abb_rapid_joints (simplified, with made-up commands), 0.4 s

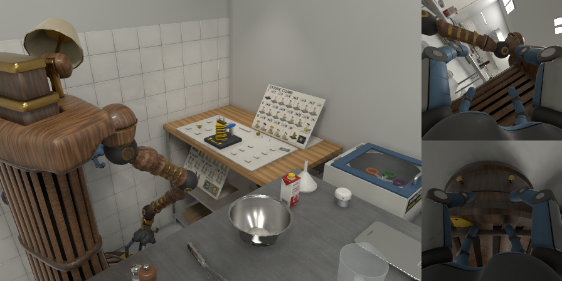R joints 17 50 -136 78 79 -49 -149, 285 -20 284, -41 1 -91, -66 -69 29, 109, tips 0 -65 179, 65 0 179, 0 64 179, -65 0 179. L joints -49 -36 51 141 136 -82 130, 257 94 988, -25 -92 30, 38 19 90, 138, tips 0 79 179, 78 0 179, 0 -79 179, -78 0 179. Torso joints 173. Base. Camera -675 -1124 1714, 76 48 -44, 52 -85 -2
T_ROB_R: MoveAbsJ [16.9,50.5,-136.3,78.0,78.8,-48.9,-149.2], v10, fine, tool0;
T_ROB_R: g_MoveTo 109.2;
T_ROB_R: Set_thumb [0.0,-64.8,178.7];
T_ROB_R: Set_index [64.8,0.1,178.6];
T_ROB_R: Set_middle [0.3,64.0,178.8];
T_ROB_R: Set_ring [-64.8,-0.3,178.8];
T_ROB_L: MoveAbsJ [-48.6,-36.3,50.8,141.1,135.7,-82.0,130.2], v10, fine, tool0;
T_ROB_L: g_MoveTo 137.9;
T_ROB_L: Set_thumb [0.0,78.9,179.0];
T_ROB_L: Set_index [78.2,0.0,178.7];
T_ROB_L: Set_middle [0.0,-78.6,178.9];
T_ROB_L: Set_ring [-78.2,0.0,178.7];
Set_torso [173.3];
Set_base [0.0,0.0,0.0];

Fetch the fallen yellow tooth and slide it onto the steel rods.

T_ROB_R: MoveAbsJ [15.5,50.0,-134.8,76.8,79.2,-49.4,-149.5], v40, fine, tool0;
T_ROB_R: g_MoveTo 109.5;
T_ROB_R: Set_thumb [0.0,-65.2,178.4];
T_ROB_R: Set_index [65.2,0.1,178.7];
T_ROB_R: Set_middle [0.3,64.4,178.8];
T_ROB_R: Set_ring [-65.2,-0.4,178.8];
T_ROB_L: g_MoveTo 138.2;
T_ROB_L: Set_thumb [0.0,78.6,179.0];
T_ROB_L: Set_index [78.6,0.0,178.7];
T_ROB_L: Set_middle [0.0,-78.5,178.7];
T_ROB_L: Set_ring [-78.6,0.0,178.7];
Set_base [0.1,-0.1,0.0];
